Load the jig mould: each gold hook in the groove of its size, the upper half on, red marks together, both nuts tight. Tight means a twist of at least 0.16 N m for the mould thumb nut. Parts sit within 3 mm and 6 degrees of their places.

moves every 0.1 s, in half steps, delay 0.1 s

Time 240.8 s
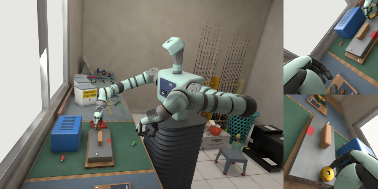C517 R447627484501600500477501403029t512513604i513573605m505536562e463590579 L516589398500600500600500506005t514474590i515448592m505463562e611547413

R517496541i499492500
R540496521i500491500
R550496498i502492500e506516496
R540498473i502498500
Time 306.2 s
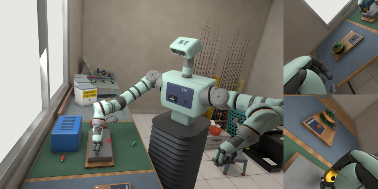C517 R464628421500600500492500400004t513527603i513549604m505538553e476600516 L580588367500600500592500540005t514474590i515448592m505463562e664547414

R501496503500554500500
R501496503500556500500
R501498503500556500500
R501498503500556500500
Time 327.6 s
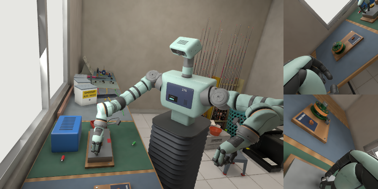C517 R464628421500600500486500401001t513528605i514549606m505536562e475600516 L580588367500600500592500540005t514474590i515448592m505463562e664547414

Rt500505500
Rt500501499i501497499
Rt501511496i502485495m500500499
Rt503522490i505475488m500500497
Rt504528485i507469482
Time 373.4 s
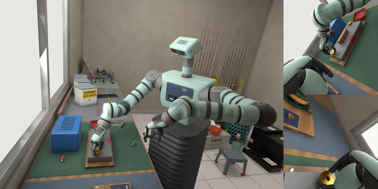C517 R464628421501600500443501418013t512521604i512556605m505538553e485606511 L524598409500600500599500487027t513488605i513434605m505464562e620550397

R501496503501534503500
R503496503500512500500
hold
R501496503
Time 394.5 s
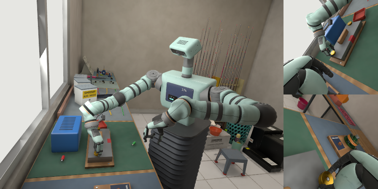C517 R464628421500600500560500420013t513521604i513558605m505537561e474589506 L524598409500600500599500487027t513488605i513434605m505464562e620550397

R501496503500504500500t502526490i503475490m500500497
R499496502500522500500t502529488i501474488
R499496502500540500500t502522492i499480492m500500497
R499496502499548502500t503523492
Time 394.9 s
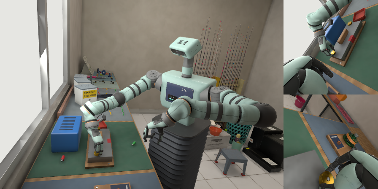C517 R464628421500600501550501413011t512523604i517556605m506537558e473591509 L524598409500600500599500487027t513488605i513434605m505464562e620550397

R500496500499546502500t504526490i500477490m500500497
R499496502498530499500t505529488i502474489
R499496502m500500498
Rm500501498
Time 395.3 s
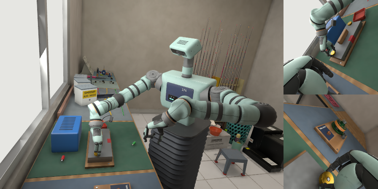C517 R465628421500600500526500403011t514522604i514556605m506537554e472594514 L524598409500600500599500487027t513488605i513434605m505464562e620550397

hold
R497496503500504500500
R497496503500520500500
R496496500499536502500
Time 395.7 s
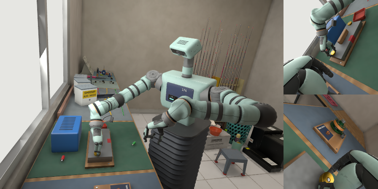C517 R465629421500600500523500403011t516523604i512556605m506538553e472595514 L524598409500600500599500487027t513488605i513434605m505464562e620550397

R496496500499542502500t501528488
R495496502500542500500
R495496502500528500500
hold
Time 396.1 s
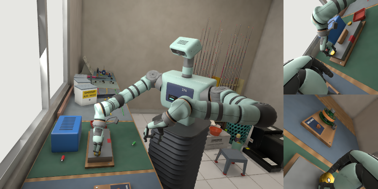C517 R465629421500600500495500400011t515523604i513556605m506538553e472596516 L525598409500600500599500487027t513488605i513434605m505464562e620550397

hold
R493496501500524500500
R493496501500544500500
R492494503499534502500
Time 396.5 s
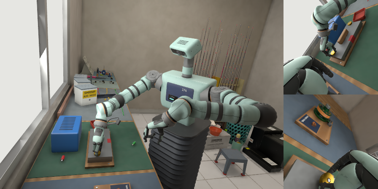C517 R465628420501600501482501402012t514522604i513555604m506538553e473597516 L524598409500600500599500487027t513488605i513434605m505464562e620550397

hold
hold
hold
R490496502500526500500
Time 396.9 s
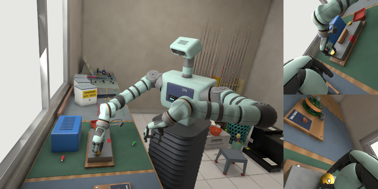C517 R465628420500600500473500404012t513522604i513555604m506538553e473597516 L525598409500600500599500487027t513488605i513434605m505464562e620550397

R490496502500544500500
R490494502499532502500
R489496504499514502500
hold
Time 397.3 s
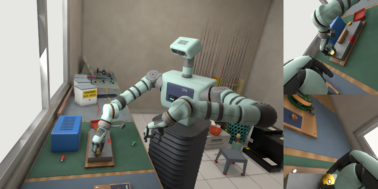C517 R465628420501600500454501411012t510521604i513554604m506538553e475598514 L525598409500600500599500487027t513488605i513434605m505464562e620550397

hold
R498498504500500500500
hold
Rt509531487i504478490
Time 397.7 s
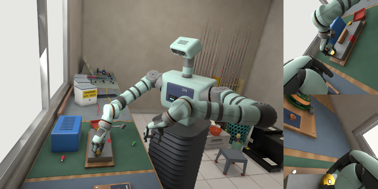C517 R466629420501600500454501411012t509521604i513554604m506538553e475598514 L524598409500600500599500487027t513488605i513434605m505464562e620550397

hold
R501496503500500500500
hold
hold
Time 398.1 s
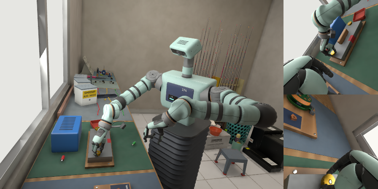C517 R466629420501600500455501411011t510522604i513553604m506538553e475598514 L524598409500600500599500487027t513488605i513434605m505464562e620550397

hold
R501496503500500500500
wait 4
Rt505517495i502487496
Rt500502500i500499500
Rt500499500i500501500
Rt500499500i499501500
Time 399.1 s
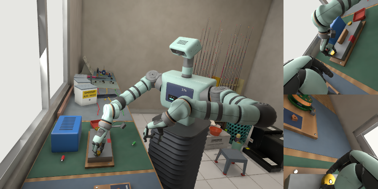C517 R466629420501600500455501411014t510520604i513556605m506538553e475598514 L524598409500600500599500487027t513488605i513434605m505464562e620550397

Rt501499500i500501500
Rt501498500i500502500
Rt502493500i500508500m500499503
Rt502494500i500510500m500499506
Rt502496500i500506500m500498506
Rt501499500i500501500m500500505
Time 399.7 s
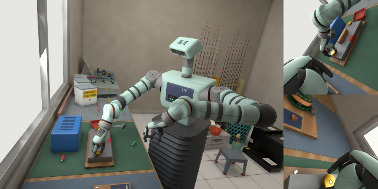C517 R466629420501600500455501411023t512514604i513564605m506537557e475598514 L524598409500600500599500487027t513488605i513434605m505464562e620550397

Rm500500504
hold
hold
R491484505501494503500
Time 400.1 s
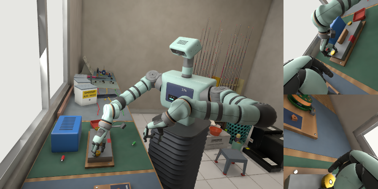C517 R466629420501600500455501411024t512514604i513564605m506536562e475598514 L524598409500600500599500487027t513488605i513434605m505464562e620550397

R483474508500484504500m500500501
R482486509498472504500
R486502511499466502500
R491510509500474500500
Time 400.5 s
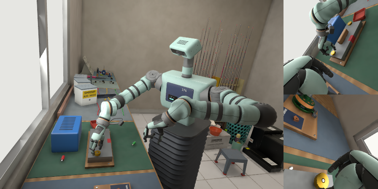C517 R463626421499600500469500405023t512514604i513564605m506536562e472596516 L524598409500600500599500487027t513488605i513434605m505464562e620550397

R497510505498486499500
R502504501498494499500
R502500501500498500500
hold
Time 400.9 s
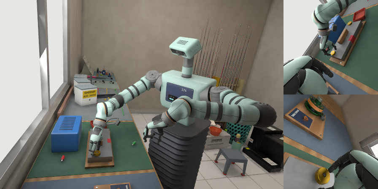C517 R462628421499600500479499402023t512514604i513564605m506536563e472597517 L524598409500600500599500487027t513488605i513434605m505464562e620550397

R501496503
R501494503
R501484503
R504478502500498500500
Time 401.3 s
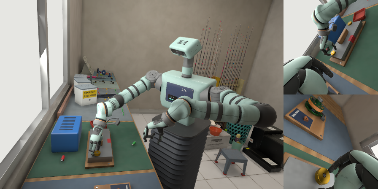C517 R462627421499600500479499402023t512514604i513564605m506536563e471596517 L524598409500600500599500487027t513488605i513434605m505464562e620550397

R511488501501496498500
R515502500
R511510501
R504510502500498500500
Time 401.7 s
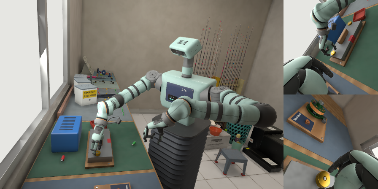C517 R464627421500600500481500402023t512514604i513564605m506536563e472597517 L524598409500600500599500487027t513488605i513434605m505464562e620550397

R501506503
hold
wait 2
Rt500505501i500496501
hold
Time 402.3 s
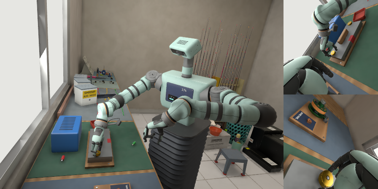C517 R464629421500600500482500402023t512514604i513563605m506536563e472597517 L524598409500600500599500487027t513488605i513434605m505464562e620550397

Rt500505500i500496500
Rt500505500i500494500
Rt500505500i500498500
Rt500505500i500499500
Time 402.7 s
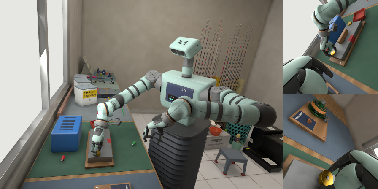C517 R464629421500600500482500402016t513520605i513560606m506536563e472597517 L524598409500600500599500487027t513488605i513434605m505464562e620550397

Rt501510497i501488497m500500499
Rt502521493i503476492m500500497
R502496501t502525490i504472489
Rm500500497
R504496502498512499500t502527489i504472488m500500497
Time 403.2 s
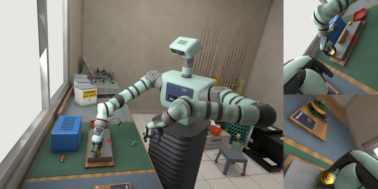C517 R464629421499600500481500402012t513522604i516558606m506536560e472597517 L524598409500600500599500487027t513488605i513434605m505464562e620550397

R505496503498532499500t503530488i502469486
R505494503500544500500m500500497
R504494500500548500500t508528489
R504494500500538500500m500500497
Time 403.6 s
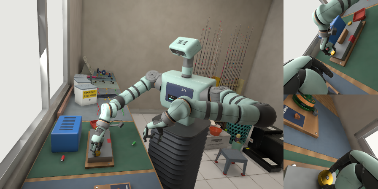C517 R464629421500600500454500411010t506524603i512556605m506536556e474599515 L524598409500600500599500487027t513488605i513434605m505464562e620550397

R505494503500520500500t512528488i505472487
hold
Rt514528488m500501498
hold
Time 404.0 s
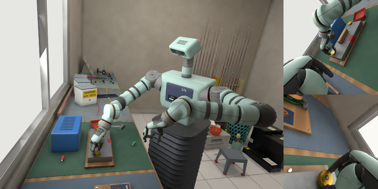C517 R464629421500600500446500416009t506525603i515556605m506537554e475599515 L524598409500600500599500487027t513488605i513434605m505464562e620550397

R506494501500512500500
R506494501500536500500t514527488
R506494501500538500500
R508494502500520500500t517527488
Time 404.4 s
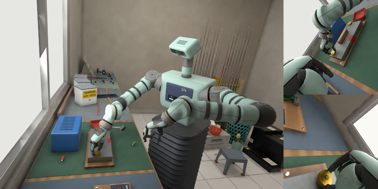C517 R463629421500600500432500427009t504525603i515556605m506537553e478600512 L524598409500600500599500487027t513488605i513434605m505464562e620550397

hold
hold
R503496503500500500500t520527488
hold
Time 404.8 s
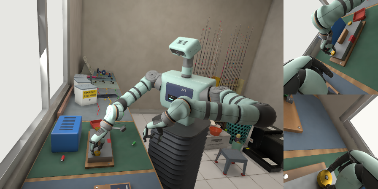C517 R463629421500600500431500428009t505525603i516556605m506537553e478601512 L524598409500600500599500487027t513488605i513434605m505464562e620550397

hold
Rt507525489
R512494492
Rt505521491
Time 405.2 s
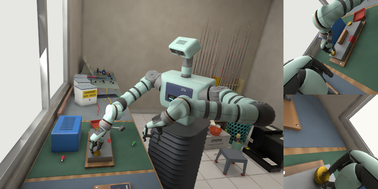C517 R462629423500600500430500428000t507532601i514551604m506537553e478600512 L523598410501600500599499487027t513488605i513434605m505464562e620550397

hold
hold
Rt506511496i502484494
Rt501502499i500496499
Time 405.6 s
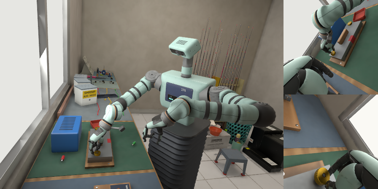C517 R462629422500600500430500429000t506533601i514551604m506537553e478600512 L524598409501600500599499487027t513488605i513434605m505464562e620550397

Rt500499500i500501500
Rt501498500
Rt502498500i501500499
Rt503498500i501499499
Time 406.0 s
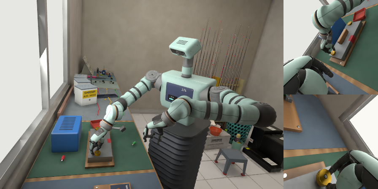C517 R463629422500600500430500428005t502529601i513556605m506537553e478600512 L524598409500600500599500487027t513488605i513434605m505464562e620550397

Rt505490502i501505500m500499502
Rt510486503i501509501m500500505
Rt512485503i501510501m500500505
Rt510489502i500506501m500500505
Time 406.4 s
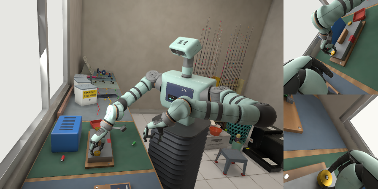C517 R464629421500600500430500428022t511516604i514565605m506537557e478600512 L524598409500600500599500487027t513488605i513434605m505464562e620550397

Rt502497501i499500500m500500505
Rt499501500i499497500
Rt498503500
Ri500499500m500500501
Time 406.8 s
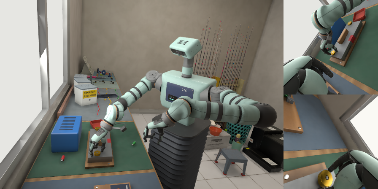C517 R464629421500600500430500428024t513514604i513564605m506537561e478600512 L524598409500600500599500487027t513488605i513434605m505464562e620550397

hold
hold
R504496502500478500500
R506496501500454500500
R504496500500442500500
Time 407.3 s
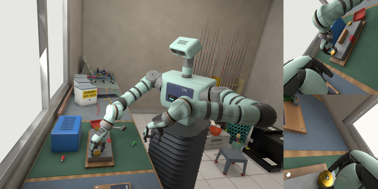C517 R464629421500600500444500417023t513515604i513564605m506537562e476600514 L524598409500600500599500487027t513488605i513434605m505464562e620550397

R502496501500438500500
R502496501500448500500
R502496501498464499500
R501496503498482499500
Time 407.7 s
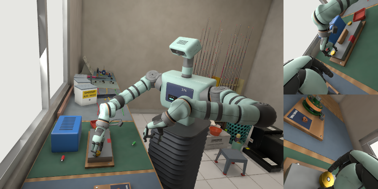C517 R465628421499600500479500402023t513515604i513564605m506537562e472597516 L524598409500600500599500487027t513488605i513434605m505464562e620550397

hold
hold
R499498502500498500500
R497498503503498499500
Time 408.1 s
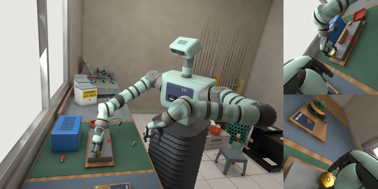C517 R465629421500600500482500402023t513515604i513564605m506537562e472597517 L524598409500600500599500487027t513488605i513434605m505464562e620550397

hold
R501498503500500500500
R501498503
hold
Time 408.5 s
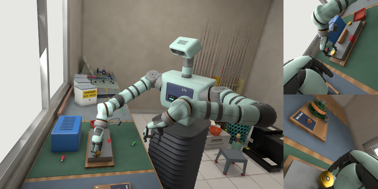C517 R464629421500600500482500402023t513515604i513564605m506537562e472597516 L524598409500600500599500487027t513488605i513434605m505464562e620550397

Rt500502500i500497500
Rt500504500i500495500
Rt500504500i500495500
Rt500504500i500495500
Rt500504500i500495500
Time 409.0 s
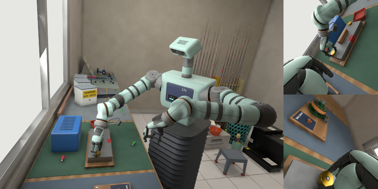C517 R464629421500600500482500402016t513519605i513559606m506537562e472597516 L524598409500600500599500487027t513488605i513434605m505464562e620550397

Rt500504500i500499500
Rt500505499i501493498
Rt501516495i502482494m500500498
Rt502526491i504472489m500500497
Rt502529489i505470487
R501496503500502500500m500500497
R503496503500520500500
R503496503500540500500m500500497
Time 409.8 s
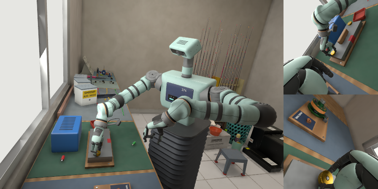C517 R464629421500600501479501402013t514521604i513556605m506537558e472597516 L524598409500600500599500487027t513488605i513434605m505464562e620550397

R501496503500548500500t502528489
R501496503500546500500
R501496503499530502500t506528489m500500498
hold
